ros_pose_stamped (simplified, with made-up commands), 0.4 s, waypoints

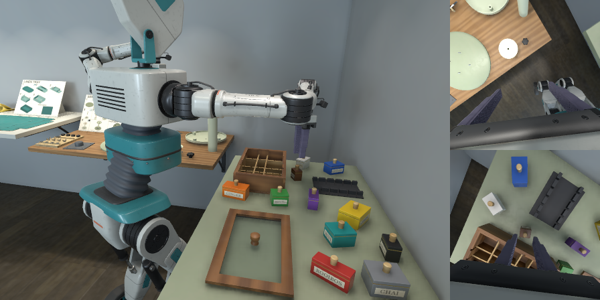R 482 -421 117, 0 1 -100, -67 -74 0, 42. L 359 320 276, 0 0 -100, 0 -100 0, 128. Camera -531 -839 480, 74 59 -32, 62 -78 2
right_pose: {position: {x: 0.4820, y: -0.4212, z: 0.1166}, orientation: {x: -0.934, y: 0.358, z: 0.003, w: 0.003}}
right_gripper: {position: 0.0419}
left_pose: {position: {x: 0.3594, y: 0.3200, z: 0.2759}, orientation: {x: 1.000, y: 0.001, z: 0.000, w: 0.000}}
left_gripper: {position: 0.1280}

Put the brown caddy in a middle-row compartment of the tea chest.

right_pose: {position: {x: 0.4800, y: -0.4208, z: 0.0579}, orientation: {x: -0.936, y: 0.353, z: 0.001, w: 0.000}}
